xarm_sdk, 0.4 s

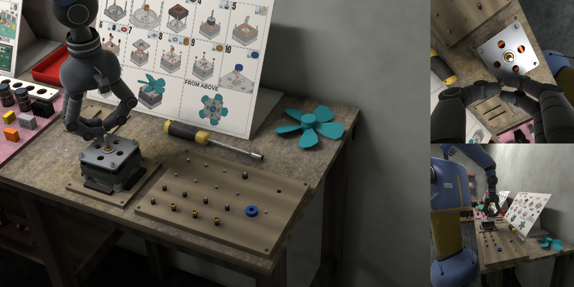R 599 62 64, -1 -1 -100, -93 -37 1, 0, tips 0 -13 158, 15 10 159, -15 6 157. Camera 787 -917 766, 2 79 -62, 99 -9 -7
arm.set_servo_cartesian([598.6, 62.3, 64.5, 179.5, -0.3, -68.6])
arm.set_gripper_position(0)
arm.move_thumb(0.0, -12.5, 157.9)
arm.move_index(15.2, 9.8, 159.4)
arm.move_middle(-15.2, 5.7, 157.4)

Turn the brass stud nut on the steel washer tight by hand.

arm.set_servo_cartesian([603.7, 61.9, 63.8, 179.7, -0.5, -115.1])
arm.move_thumb(0.0, -5.0, 154.2)
arm.move_index(15.2, 3.0, 156.8)
arm.move_middle(-15.2, 2.7, 157.5)
